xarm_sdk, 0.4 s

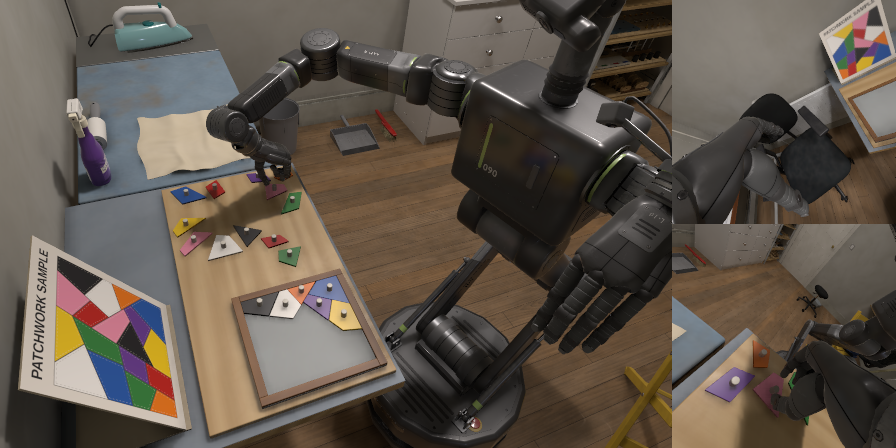R 349 -461 51, 0 0 -100, -98 18 0, 15, tips 15 26 125, 15 68 125, 6 43 74, -10 40 66, -21 39 60. L 389 280 397, 0 0 -100, -100 0 0, 96, tips 15 12 123, 21 -106 124, 4 -106 125, -13 -107 122, -28 -104 102. Camera 810 354 819, -45 -55 -71, -80 60 5
right.set_servo_cartesian([348.9, -460.9, 51.1, -179.9, 0.1, -100.3])
right.set_gripper_position(131)
right.move_thumb(14.8, 25.9, 124.7)
right.move_index(15.1, 68.4, 125.2)
right.move_middle(6.3, 43.0, 73.9)
right.move_ring(-10.0, 39.9, 66.0)
right.move_little(-21.0, 38.8, 59.7)
left.set_servo_cartesian([388.8, 279.5, 397.0, -179.9, 0.2, -89.9])
left.set_gripper_position(850)
left.move_thumb(15.1, 12.0, 123.1)
left.move_index(21.1, -105.7, 124.2)
left.move_middle(4.0, -106.2, 125.3)
left.move_ring(-12.5, -106.9, 121.5)
left.move_little(-28.1, -104.4, 102.2)

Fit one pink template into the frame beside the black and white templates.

right.set_servo_cartesian([349.7, -458.5, 51.0, -179.8, 0.0, -100.3])
right.move_thumb(15.0, 25.8, 124.3)
right.move_index(14.9, 68.1, 125.1)
right.move_middle(6.1, 43.1, 74.2)
right.move_ring(-10.1, 40.1, 65.6)
right.move_little(-21.1, 39.3, 59.3)
left.set_servo_cartesian([388.8, 279.8, 396.8, -179.9, 0.1, -89.9])
